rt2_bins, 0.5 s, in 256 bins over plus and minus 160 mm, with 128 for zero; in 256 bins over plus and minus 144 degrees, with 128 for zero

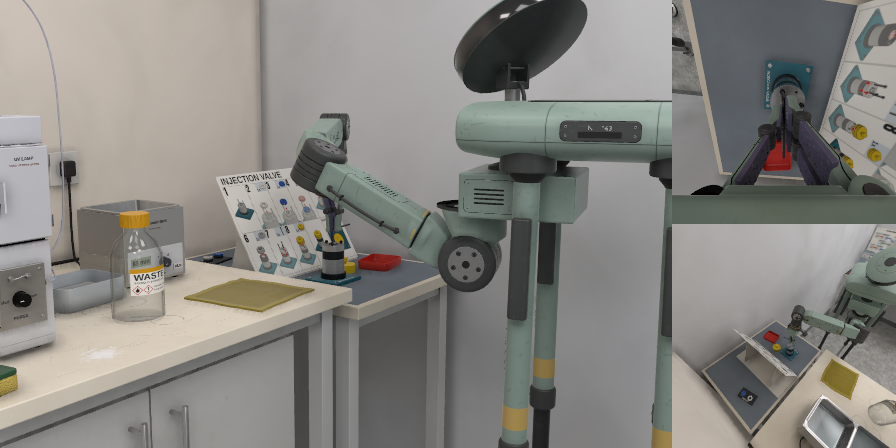R 661 -341 147, 0 0 -100, 99 -11 0, 3. Base. Camera -141 1464 477, 40 -90 -16, -91 -40 0

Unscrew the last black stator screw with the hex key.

0 128 128 136 128 128 128 255 128 128 128
